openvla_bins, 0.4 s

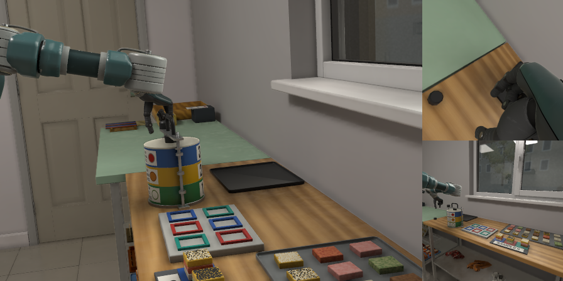R -164 -41 1743, 7 98 18, 85 -15 51, 31, tips 15 15 125, 15 79 126, 6 44 74, -10 40 66, -21 39 60. Base. Camera 1272, -7 -98 -18

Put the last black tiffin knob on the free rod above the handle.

124 171 182 130 158 134 84 128 128 128 128 128 128 128 128 128 128 128 128 128 128 128 128 128 128
